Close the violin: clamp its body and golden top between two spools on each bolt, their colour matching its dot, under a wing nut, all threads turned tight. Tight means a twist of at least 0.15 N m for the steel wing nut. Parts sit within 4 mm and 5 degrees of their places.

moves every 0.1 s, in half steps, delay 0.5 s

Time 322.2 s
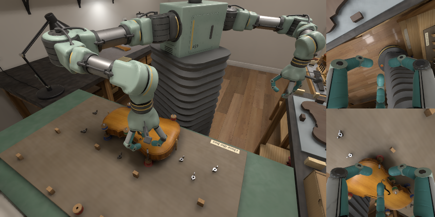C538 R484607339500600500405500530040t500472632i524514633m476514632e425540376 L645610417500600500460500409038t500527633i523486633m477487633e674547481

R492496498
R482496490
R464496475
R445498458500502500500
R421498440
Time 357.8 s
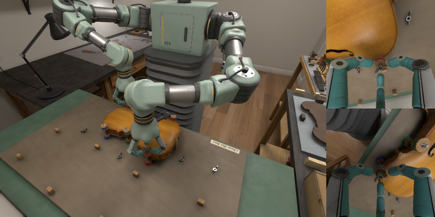C538 R457620413500600500473500404037t500474633i523513632m477513633e404524440 L485620342500600500597500476037t500526633i523486633m477487633e554559356

Rt500504500i496497500m505497500 Li495503499m504502500
Rt500504500i496497500m504497500 Li495503500m505502500
Rt500504500i495498500m505497500 Li495503500m505502500
Rt500504500i500501500m502498500 Li496503500m504502500
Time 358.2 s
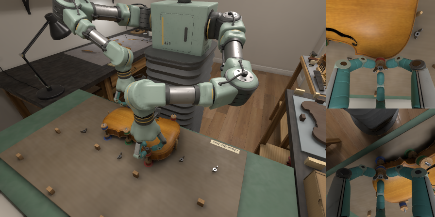C538 R457621413500600500503500400026t500479633i519511633m483510633e405521439 L485621342500600500600500506026t500522633i518490633m482490633e554562356

Rt500505499m500500499 Li500500499m504503500
Rt500505500 Lt500497499i497502498m502501499
R501498502500526500500t500502498i493497497m506497496 L501498502500526500500t500492496i491505493m508505494
R500498500500572500500t500506494i486492491m514492491 L501498502500572500500t500487493i484509487m514508487
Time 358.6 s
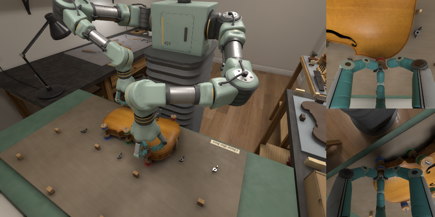C538 R457621413500600500500500400016t500484633i515508633m487507633e405522439 L485621342500600500600500503020t500524633i512493633m487492633e555562356

R500498500500618500500t500511490i480489485m519489485 L501498502500616500500t500484490i480511482m519511482
R501498502500646500500t500508493i486494490m515492489 L503496501500644500500t500485491
R501496502500656500500i486497491 L504494500499656498500t500487492i481509484
R503496501500660500500t500508494i485497490m515492489 L505494497499660498500m518510484
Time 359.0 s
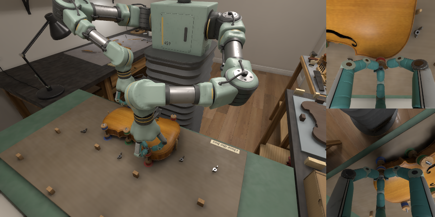C538 R457621414500600500500500400013t500488633i515508633m487507633e405522439 L485621342500600500600500503016t500523633i512494633m489494633e555562356

R503496501500662500500t500510493i483496488m516490487 L505494497499662498500
R501496502500662500500t500511492i481495486m518489485 L502494496500662500500
R501496502500662500500t500512491i480495485m519489483 L502494496500662500500
R501496502500662500500 L501494497498662501500
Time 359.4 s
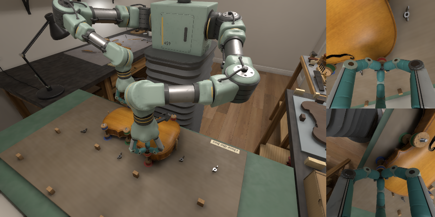C538 R457621413500600500444500417008t500488631i513504631m490506632e403526440 L485621343500600500585500447009t500516630i510498631m490494632e554559356

R501496502500662500500 L501494497498662501500
R501496502500662500500m519488483 L498494497498662501500
R501496502500662500500 L498492497498662501500
R499496503500662500500 L497492499498662501500
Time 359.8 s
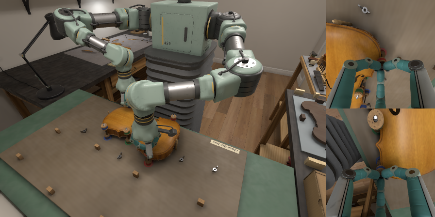C538 R457621413500600500401500489008t500489631i512504632m490506632e400535443 L485621343500600500514500401009t500515630i510498631m490494632e554553355

R499496503498662501500 L497492499498662501500
R499496503498662501500 L496492500498664501500
R500496504498662501500i479496485 L497492502498664501500
R500496504500662500500 L495492503498664501500
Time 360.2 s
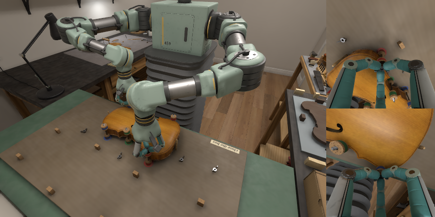C538 R457621413500600500428500569008t500489631i512504632m490506632e398543445 L486621343500600501434501425009t500515630i510498631m490494632e554548354

R502496503500660500500 L496492505498662501500
R502496503500660500500 L497492506498662501500
R502496503500662500500 L497492506498662501500
R502496503498662501500 L500492507500664500500
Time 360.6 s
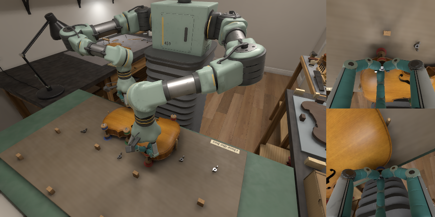C538 R457621413500600500507500600008t500489631i512504632m490506632e397552448 L486621342500600501400500503009t500515630i510498631m490494632e553544354

R502496503500662500500 L500492507500664500500
R502496503500662500500i479497484 L500492507500664500500
R502496503500634500500t500506496i489497493m511493492 L502492508500634500500t500495497i489504493m510506493
R504494502t500499500i500499500m501500500e507516500 Lt500500499i499500500m501500500
